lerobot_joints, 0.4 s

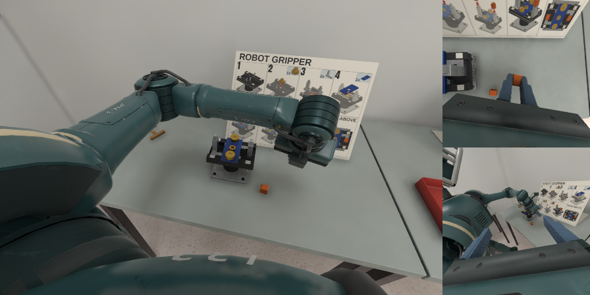R joints 0 55 48 119 -37 92 -32, 280 -302 363, 17 97 -19, 98 -18 -5, 110. L joints 78 26 -82 111 -126 94 86, 481 59 117, 46 3 -89, 8 -100 1, 16. Torso joints 354. Base. Head 33 45. Camera 98 44 485, 60 38 -70, 54 -84 0
{"right_j1.pos": 0.5, "right_j2.pos": 54.5, "right_j3.pos": 47.9, "right_j4.pos": 118.9, "right_j5.pos": -37.1, "right_j6.pos": 92.3, "right_j7.pos": -31.8, "right_grip.pos": 100, "left_j1.pos": 78.3, "left_j2.pos": 26.1, "left_j3.pos": -82.4, "left_j4.pos": 110.6, "left_j5.pos": -126.4, "left_j6.pos": 94.0, "left_j7.pos": 85.7, "left_grip.pos": 15, "t1.pos": 354.2, "forward.pos": 0.0, "left.pos": 0.0, "turn_left.pos": 0.0, "pan.pos": 32.7, "tilt.pos": 44.8}

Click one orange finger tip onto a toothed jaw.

{"right_j1.pos": 0.5, "right_j2.pos": 54.5, "right_j3.pos": 47.9, "right_j4.pos": 118.9, "right_j5.pos": -37.1, "right_j6.pos": 92.3, "right_j7.pos": -31.8, "right_grip.pos": 100, "left_j1.pos": 80.5, "left_j2.pos": 38.6, "left_j3.pos": -76.9, "left_j4.pos": 119.0, "left_j5.pos": -120.4, "left_j6.pos": 101.1, "left_j7.pos": 89.7, "left_grip.pos": 8, "t1.pos": 354.5, "forward.pos": -0.2, "left.pos": 0.1, "turn_left.pos": 0.0, "pan.pos": 32.7, "tilt.pos": 44.8}
